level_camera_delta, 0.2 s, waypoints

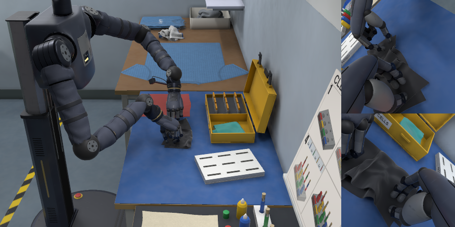R -12 930 1462, 0 100 1, 99 -1 12, 13, tips 15 33 125, 24 61 125, 6 61 125, -10 40 66, -21 39 60. L -10 931 1617, 0 100 -1, 1 1 100, 13, tips 15 -33 124, 24 -61 125, 6 -61 125, -10 -40 66, -21 -39 59. Base. Camera 946, -1 48 88, 100 1 0

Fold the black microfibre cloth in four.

R502503494500500500502t500498500i500500500m500500500r500500500l500500500 L502502505500500500501t500501500i500500500m500500500r500501500l501500500 B500500500
